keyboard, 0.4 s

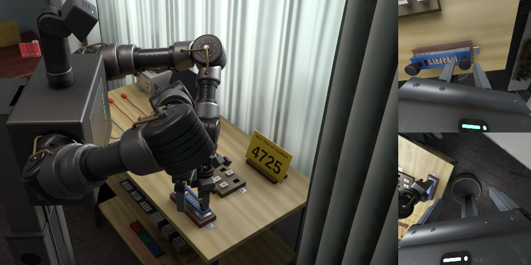R -29 832 886, 0 100 0, -22 0 -98, 110. L 17 1073 1099, 0 100 0, 27 0 -96, 42. Base. Camera 1164, 0 59 81, 100 0 0

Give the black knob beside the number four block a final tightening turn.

L> a11 r22 w16 q31
